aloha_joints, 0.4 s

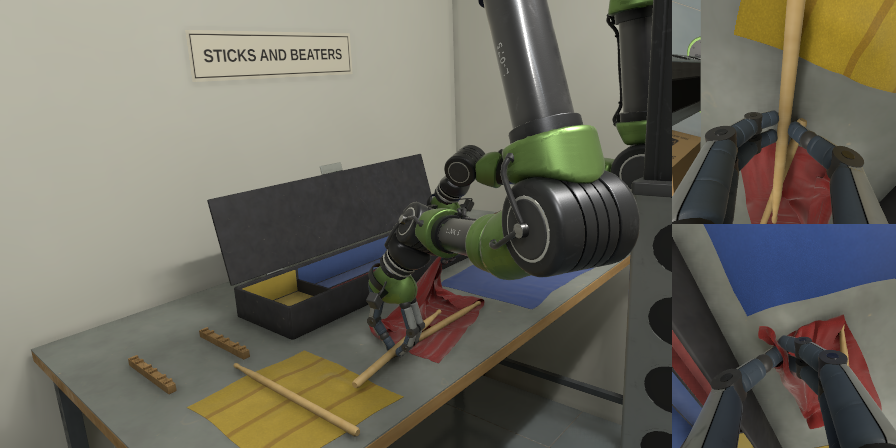R joints -9 -13 110 -14 -59 -158, 442 -186 897, 0 0 -100, -98 17 0, 0, tips 0 -7 145, 12 3 147, -12 2 146. L joints -26 -29 112 -29 -53 -131, 314 151 843, 0 -1 -100, 98 19 0, 8, tips 0 12 145, 12 -13 147, -12 -13 147. Torso joints 750. Base. Camera -289 822 1295, 72 -65 -24, -68 -73 -8
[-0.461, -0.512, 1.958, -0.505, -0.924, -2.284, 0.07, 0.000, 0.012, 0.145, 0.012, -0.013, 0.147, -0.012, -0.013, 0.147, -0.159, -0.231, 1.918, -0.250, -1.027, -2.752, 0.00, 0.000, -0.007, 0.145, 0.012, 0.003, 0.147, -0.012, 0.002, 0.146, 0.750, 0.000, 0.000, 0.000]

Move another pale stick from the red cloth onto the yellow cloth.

[-0.224, -0.504, 1.954, -0.545, -0.957, -2.212, 0.00, 0.000, -0.003, 0.139, 0.012, -0.001, 0.142, -0.012, -0.001, 0.142, -0.159, -0.231, 1.918, -0.251, -1.027, -2.752, 0.00, 0.000, 0.022, 0.127, 0.012, -0.022, 0.133, -0.012, -0.020, 0.133, 0.750, 0.000, 0.000, 0.000]
